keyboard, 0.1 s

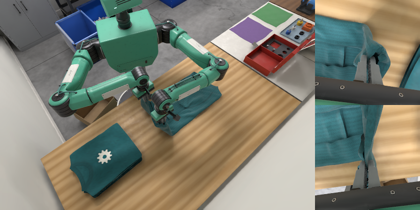R -127 899 579, 1 100 0, -77 1 -64, 4. L -31 910 445, 0 100 0, -78 0 -63, 5. Base. Camera 1900, -6 86 51, 100 7 0

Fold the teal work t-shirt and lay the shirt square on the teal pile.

R> a1 s1 x1 L> a1 s1 x1 B -3 8 0.0
